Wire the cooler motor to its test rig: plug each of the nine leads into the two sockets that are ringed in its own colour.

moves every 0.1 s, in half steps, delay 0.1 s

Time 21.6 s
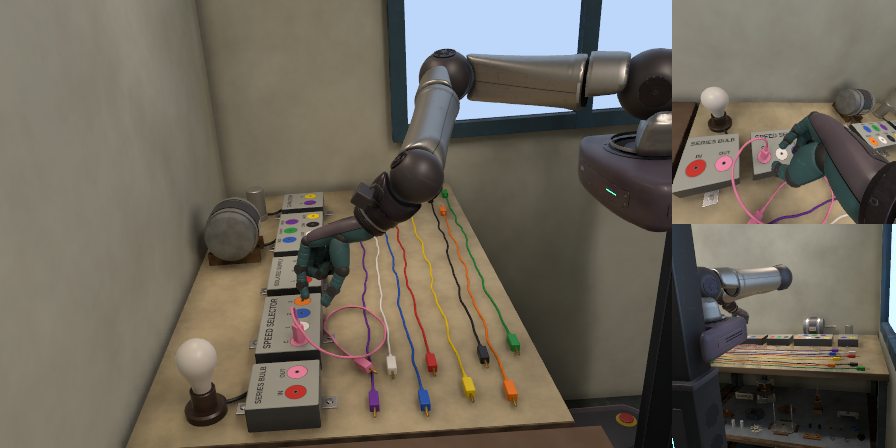C524 R483618448474592470413492549011t515528624i515565626m507543574r490540566l479539560e546556536

R539528494494454495500
R535544493493454496500
R528552492493454496500
R524554494493454496500e524526534
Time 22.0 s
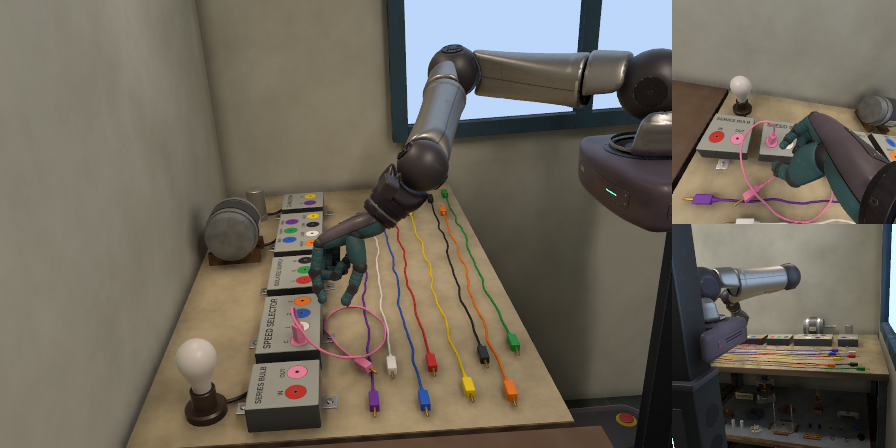C524 R490620447486591462403496525011t515528624i515565626m507543574r490540566l479539560e551556545

R518554494493454496500e520524528
R517552496493456496500
R513544498493458496500
R508534499494464498500
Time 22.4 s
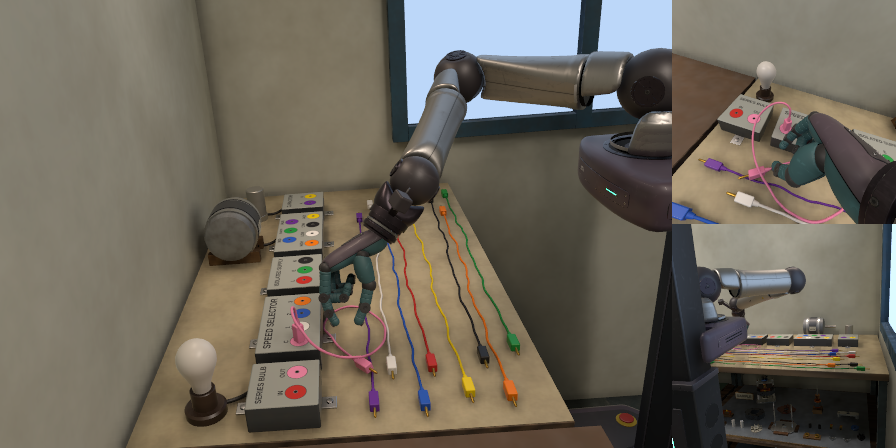C524 R493629445499590456400498499011t515528624i515565626m507543574r490540566l479539560e554560550

R504522501496474499500
R502512501496484499500
hold
R502502501498496499500
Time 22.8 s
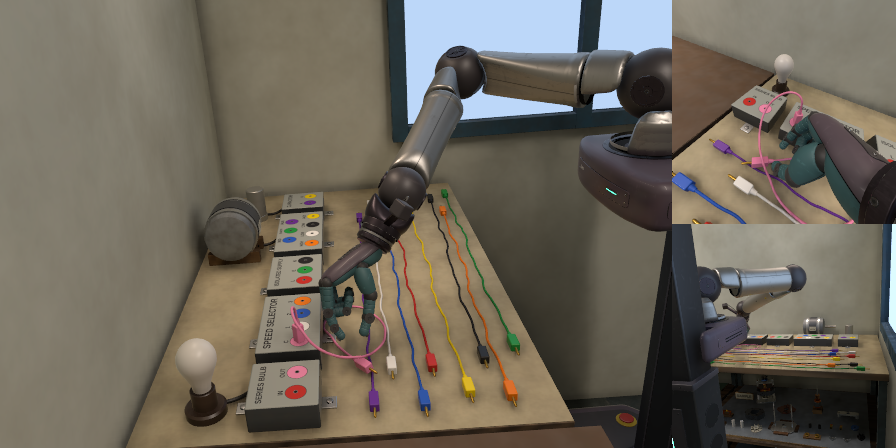C524 R495634445508589454402499482011t515528624i515565626m507543574r490540566l479539560e554557550

R503500500500498500500
hold
hold
hold
R503504497488496508500
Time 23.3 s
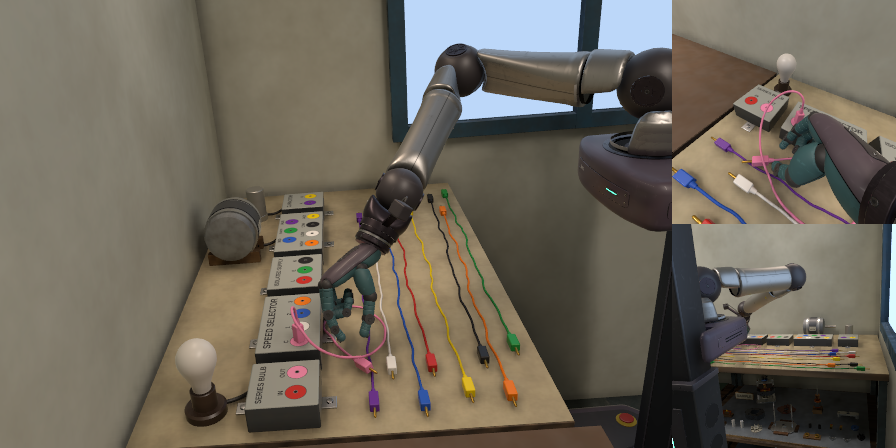C524 R495634445509588454402500480011t515528624i515565626m507543574r490540566l479539560e554557550

R504512495477492514500
R504522495466490521500
R505528497462490523500
R505532497461490524500
